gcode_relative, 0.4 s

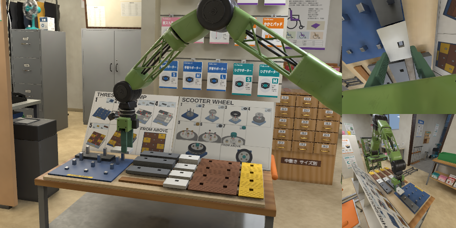R 983 -173 70, 1 0 -100, 1 -100 0, 55. Base. Camera 491 1097 478, 23 -95 -19, -97 -24 3

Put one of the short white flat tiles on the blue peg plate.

G91 G1 X-0.4 Y-0.1 Z-32.2 A0.1 B0.2 C0.1 S45.0
